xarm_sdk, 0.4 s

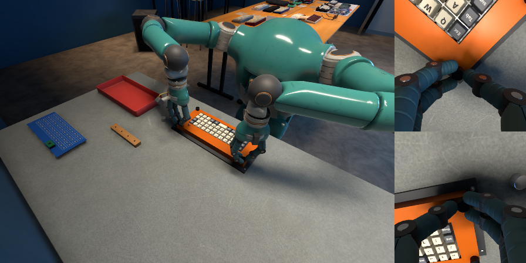R 516 -133 44, 0 -1 -100, -13 -99 1, 7, tips 0 -12 145, 12 12 146, -12 12 146. L 510 140 44, 0 0 -100, -63 78 0, 5, tips 0 12 145, 12 -11 147, -12 -11 146. Base. Camera 887 257 501, -56 -46 -69, -64 76 1
right.set_servo_cartesian([516.4, -132.9, 43.8, 179.4, -0.1, -7.5])
right.set_gripper_position(46)
right.move_thumb(0.0, -11.9, 144.7)
right.move_index(11.5, 11.6, 146.2)
right.move_middle(-11.5, 12.5, 146.4)
left.set_servo_cartesian([510.3, 139.9, 43.6, 179.9, -0.1, -140.8])
left.set_gripper_position(37)
left.move_thumb(0.0, 11.8, 145.1)
left.move_index(11.5, -11.0, 146.8)
left.move_middle(-11.5, -10.6, 146.1)
base.move(0.0, 0.0, 0.0)

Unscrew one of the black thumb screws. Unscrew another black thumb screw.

right.set_servo_cartesian([514.7, -133.1, 43.8, 179.4, -0.1, 30.1])
right.set_gripper_position(0)
right.move_thumb(0.0, -2.6, 141.1)
right.move_index(11.5, 3.6, 143.7)
right.move_middle(-11.5, 4.4, 143.8)
left.set_servo_cartesian([509.2, 137.7, 44.3, 179.8, -0.1, -103.7])
left.set_gripper_position(0)
left.move_thumb(0.0, 1.8, 140.9)
left.move_index(11.5, -1.9, 143.3)
left.move_middle(-11.5, -3.6, 143.0)
base.move(0.1, -0.1, 0.0)
